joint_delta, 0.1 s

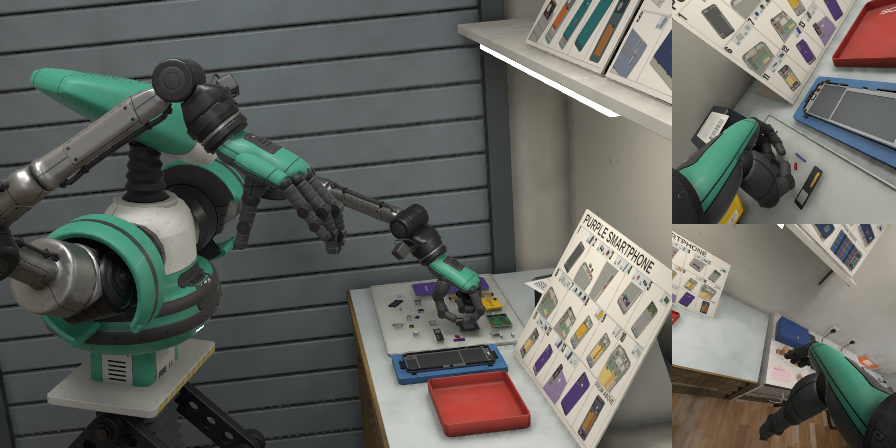R joints 20 118 20 94 -65 83 -167, 415 -413 1301, 0 0 -100, 100 0 0, 96, tips 15 -12 123, 21 106 124, 4 106 125, -13 107 122, -28 104 102. L joints 77 87 -85 110 72 -44 21, 481 376 883, -5 0 -100, -99 16 5, 2, tips 18 -34 106, 19 -59 108, 6 -43 74, -10 -40 66, -21 -39 60. Torso joints 256. Base. Camera 797 -1554 1650, -26 93 -27, 96 25 -9

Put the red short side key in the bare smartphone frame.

L494500503530403459669500t500500500i500500500m500500500r500500499l500500500
